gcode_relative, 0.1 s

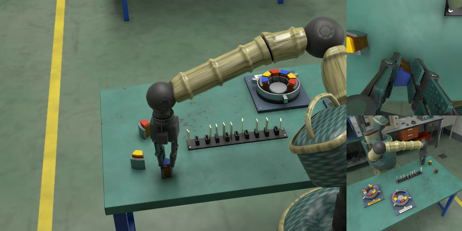R 647 100 62, -1 0 -100, -68 -73 1, 23. Base. Camera -492 737 1234, 68 -40 -61, -54 -84 -6

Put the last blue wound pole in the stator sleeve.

G91 G1 X0.3 Y-2.6 Z8.6 A0.0 B0.0 C0.5 S0.0
